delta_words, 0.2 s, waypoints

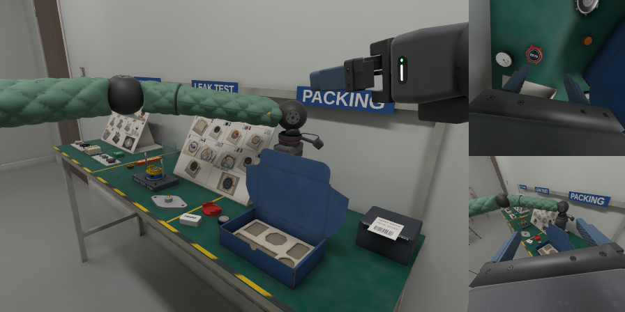R 149 2 308, -19 11 98, 97 -15 21, 110. L 168 336 778, -1 100 -1, -60 -1 -80, 72. Base. Camera 438, 0 31 95, 100 -1 0

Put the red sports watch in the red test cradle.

R left 1 tipaway 0 L right 21 down 33 away 22 cw 4 B500500500
